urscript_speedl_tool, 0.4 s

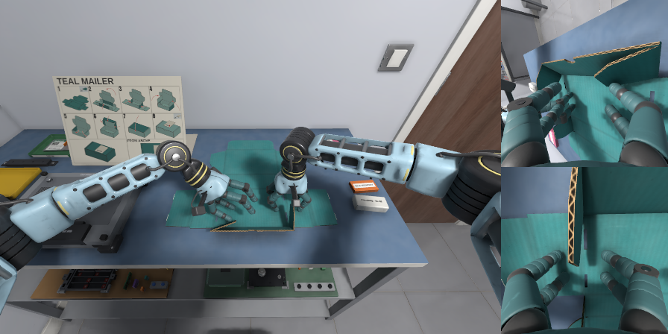R 108 514 363, 0 100 0, -100 0 0, 52, tips 19 -38 130, 19 31 130, -19 32 130, -19 -30 130. L -27 466 313, 65 76 -11, -74 66 13, 66, tips 18 42 131, 19 -40 131, -19 -40 131, -19 40 131. Base. Head 0 45. Camera 1380, 0 71 71, 100 0 0

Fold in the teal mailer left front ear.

speedl(in_tool([0.000, 0.000, 0.000, 0.00, 0.00, 0.00]), a=5) # right
rq_move(99) # right
set_thumb([0.000, -0.003, 0.001]) # right
set_index([0.000, 0.002, 0.000]) # right
set_middle([0.000, 0.006, 0.000]) # right
set_ring([0.000, -0.003, 0.000]) # right
speedl(in_tool([-0.057, 0.080, -0.073, -0.01, -0.22, -0.19]), a=5) # left
rq_move(255) # left
set_thumb([0.000, -0.048, -0.016]) # left
set_index([0.000, 0.060, -0.030]) # left
set_middle([0.000, 0.060, -0.027]) # left
set_ring([0.000, -0.057, -0.030]) # left
set_base([0.000, 0.000, 0.000])
set_head([0.00, 0.00])
